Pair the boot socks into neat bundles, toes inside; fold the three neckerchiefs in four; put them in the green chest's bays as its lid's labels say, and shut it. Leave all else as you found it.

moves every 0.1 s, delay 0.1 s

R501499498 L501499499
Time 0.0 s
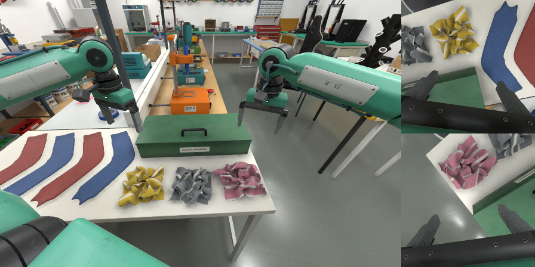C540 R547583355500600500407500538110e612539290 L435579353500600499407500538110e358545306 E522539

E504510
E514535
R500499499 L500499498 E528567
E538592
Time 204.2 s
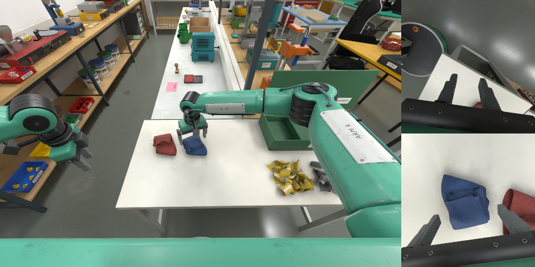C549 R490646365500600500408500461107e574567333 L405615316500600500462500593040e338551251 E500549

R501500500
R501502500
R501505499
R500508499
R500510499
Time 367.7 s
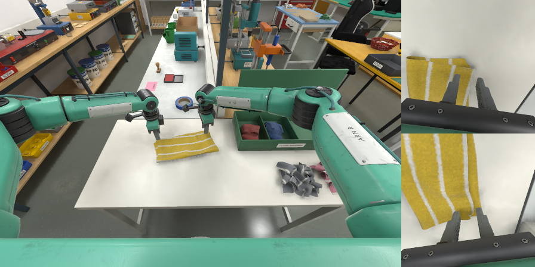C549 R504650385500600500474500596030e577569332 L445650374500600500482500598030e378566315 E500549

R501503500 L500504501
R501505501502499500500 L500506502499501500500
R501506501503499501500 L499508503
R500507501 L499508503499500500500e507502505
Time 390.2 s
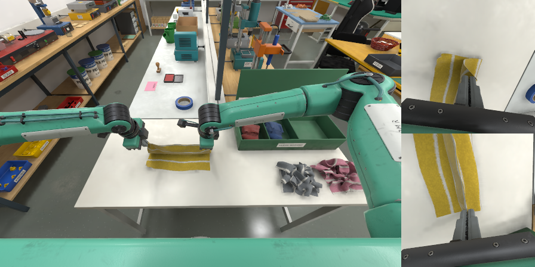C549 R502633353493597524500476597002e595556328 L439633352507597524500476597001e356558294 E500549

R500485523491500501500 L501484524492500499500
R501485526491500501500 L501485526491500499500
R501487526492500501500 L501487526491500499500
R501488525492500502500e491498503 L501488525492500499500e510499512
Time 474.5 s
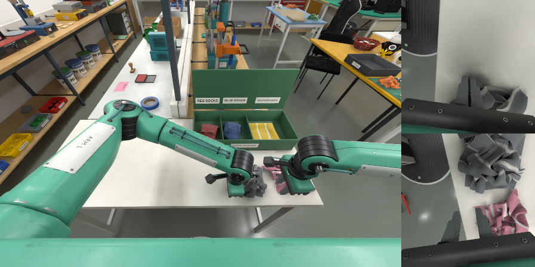C549 R569636303500600500499500600028e653559271 L528658310500600503500497600002e441579331 E500549

L495484500499500500500
R499499499500501499500 L495481500498500500500
L494480501
R499499499500500500500 L493479502499500500500
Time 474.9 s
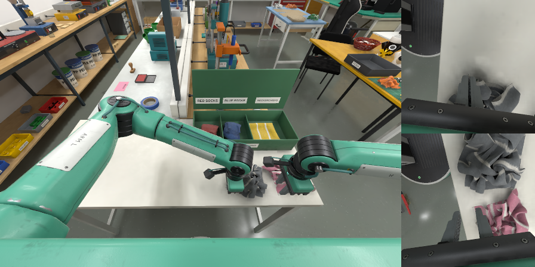C549 R569636303500600500500500600028e653559271 L526652310499600500500500600002e439577332 E500549

R499499499 L492478502
L491475504
L489473505
L488471506e486481502
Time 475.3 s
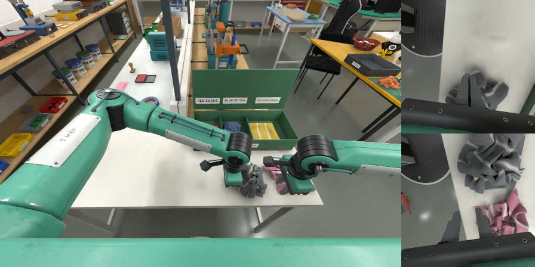C549 R569636303500600500499500600028e653559271 L523642312500600500500500600002e435571333 E500549

L487471506e487481501
L488472506e485482501
L488473507
L489476506
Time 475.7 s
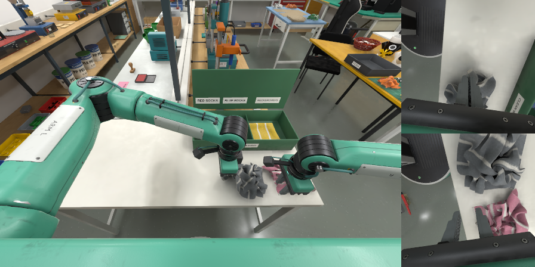C549 R569635303500600500499500600028e653559271 L518627316500600500500500600002e427560334 E500549

L491479505
L493485503
L495491501
L497496500
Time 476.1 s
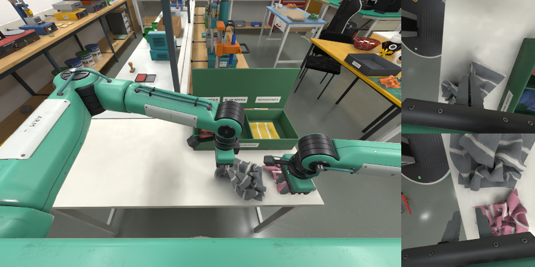C549 R569635303500600500499500600028e653559271 L515621318500600500500500600002e424557333 E500549

hold
L499499499
hold
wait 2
Re499496502 L499499500
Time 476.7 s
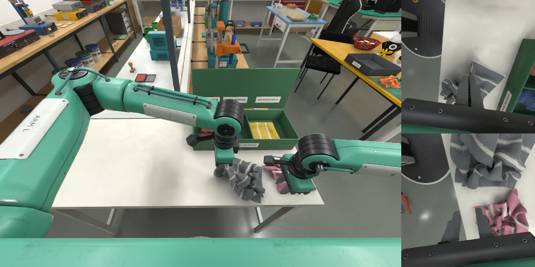C549 R569635303500600500499500600028e653559271 L515620318499600500500500600002e423556333 E500549

L499497502
L498494505
L497491510
L497486514
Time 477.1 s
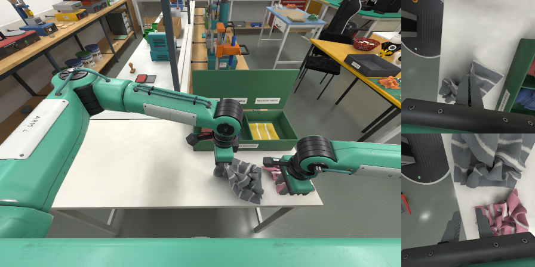C549 R569636303500600500499500600028e653559271 L514620320499600500500500600002e423557333 E500549

L496484517
L496484518
L496484517
L496485516
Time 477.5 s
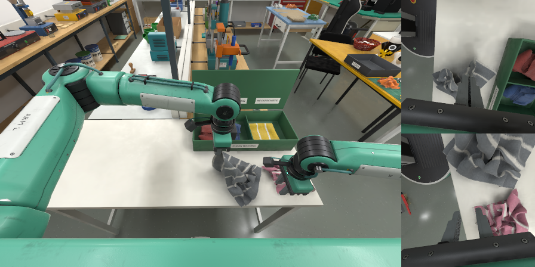C549 R569636303500600500499500600028e653560271 L513613328500600500500500600002e420553333 E500549

L497489512
L498493508
L498496503
hold
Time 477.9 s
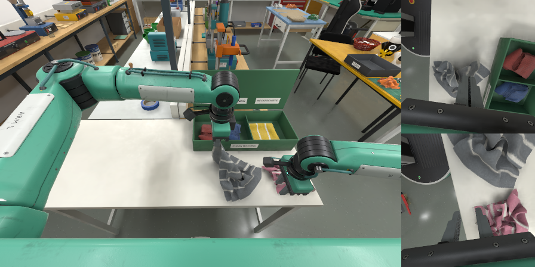C549 R569636303500600500499500600028e653559271 L512610332500600500500500600002e420552332 E500549

hold
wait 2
R498499499500501500500 L497500498
R496499499500502500500 L493500498
R493499499500503500500 L488501498
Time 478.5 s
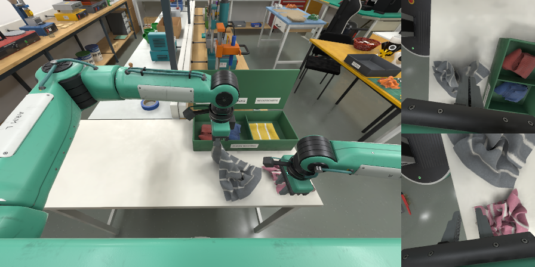C549 R569636303500600500501500600028e653560272 L512610332500600500500500600002e418552332 E500549

R490500499500503500500 L485503497
R488500499500503500500 L481504496
R488499499500503500500 L478504496500500499500e479500495
R488499499500503500500 L477505496
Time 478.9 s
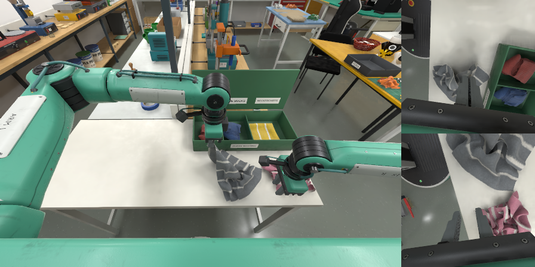C549 R565637303500600500505500600028e651560277 L505612331500600500500500600002e411552331 E500549

R487499499500503500500 L477505496
R486500499500505500500 L477506496
R485500500500506500500 L478506496
R482501499500506500500 L478507496
